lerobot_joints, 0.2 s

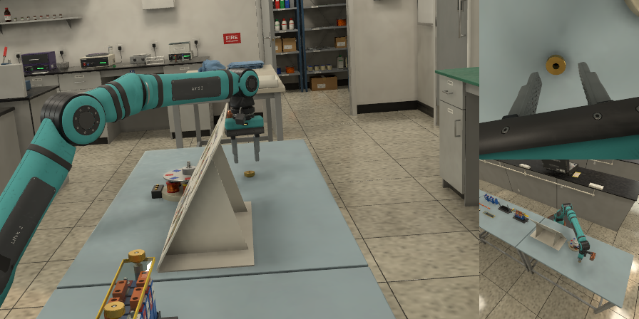R joints -38 35 58 0 86 -53, 802 568 60, 0 0 -100, -100 0 0, 52. Base. Camera 592 -1239 488, 10 97 -23, 99 -12 -8
{"j1.pos": -37.5, "j2.pos": 35.2, "j3.pos": 58.3, "j4.pos": -0.1, "j5.pos": 86.4, "j6.pos": -52.7, "grip.pos": 47, "forward.pos": 0.0, "left.pos": 0.0, "turn_left.pos": 0.0}

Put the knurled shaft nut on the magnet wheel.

{"j1.pos": -37.5, "j2.pos": 35.9, "j3.pos": 58.2, "j4.pos": -0.1, "j5.pos": 85.4, "j6.pos": -56.5, "grip.pos": 47, "forward.pos": 0.0, "left.pos": 0.0, "turn_left.pos": 0.0}
